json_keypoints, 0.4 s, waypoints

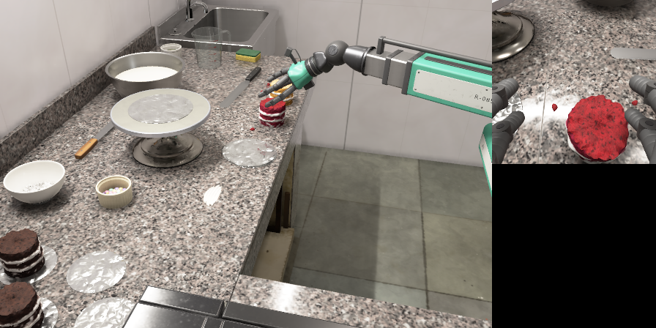R 763 -239 970, 81 0 -58, 0 -100 0, 105, tips 19 -60 146, 18 61 146, -18 61 146, -18 -61 147. Camera 473 1172 1632, 21 -81 -55, -97 -25 0
{"arm": {"points": [665.9, -238.9, 1039.6, 763.6, -176.7, 969.6, 763.1, -302.0, 969.5], "thumb": [18.8, -60.4, 146.2], "index": [18.4, 60.9, 146.4], "middle": [-18.4, 60.8, 146.5], "ring": [-18.4, -60.8, 146.6]}}

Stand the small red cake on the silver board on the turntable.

{"arm": {"points": [660.7, -259.5, 1032.8, 755.6, -201.4, 955.9, 749.8, -326.2, 955.8], "thumb": [18.7, -60.6, 146.1], "index": [18.4, 60.6, 146.1], "middle": [-18.4, 61.1, 146.4], "ring": [-18.4, -61.4, 146.0]}}
